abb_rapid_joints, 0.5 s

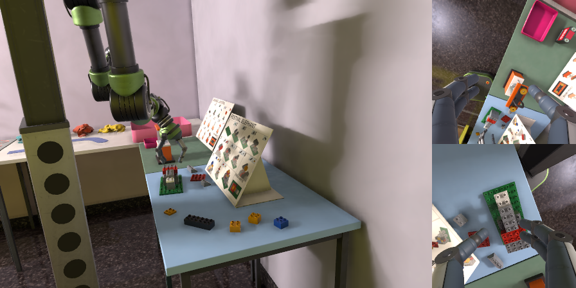R joints -63 2 86 -37 -94 -83, 306 91 122, -4 2 -100, -82 57 4, 51, tips 0 -35 146, 12 34 147, -12 34 146. L joints 66 13 113 35 -102 134, 324 613 363, 0 0 -100, 100 8 0, 84, tips 0 51 146, 12 -50 147, -12 -50 147. Torso joints 830. Base. Camera -111 -1032 492, 47 84 -26, 86 -50 -6
T_ROB_R: MoveAbsJ [-63.0,1.8,86.2,-37.0,-93.6,-82.8], vmax, fine, tool0;
T_ROB_R: g_MoveTo 51.2;
T_ROB_R: Set_thumb [0.0,-34.5,145.7];
T_ROB_R: Set_index [11.5,33.9,146.8];
T_ROB_R: Set_middle [-11.5,33.7,146.4];
T_ROB_L: MoveAbsJ [65.9,13.3,113.0,35.3,-101.7,133.5], vmax, fine, tool0;
T_ROB_L: g_MoveTo 83.8;
T_ROB_L: Set_thumb [0.0,50.8,145.6];
T_ROB_L: Set_index [11.5,-50.1,146.8];
T_ROB_L: Set_middle [-11.5,-50.0,146.8];
Set_torso [830.1];
Set_base [0.0,0.0,0.0];

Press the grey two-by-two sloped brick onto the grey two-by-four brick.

T_ROB_R: MoveAbsJ [-44.9,11.9,69.0,-32.0,-104.4,-56.3], vmax, fine, tool0;
T_ROB_R: g_MoveTo 51.3;
T_ROB_R: Set_thumb [0.0,-34.4,145.4];
T_ROB_R: Set_index [11.5,33.6,146.1];
T_ROB_R: Set_middle [-11.5,33.5,146.4];
T_ROB_L: g_MoveTo 84.4;
T_ROB_L: Set_thumb [0.0,50.8,145.3];
T_ROB_L: Set_index [11.5,-49.8,146.7];
T_ROB_L: Set_middle [-11.5,-49.8,146.7];
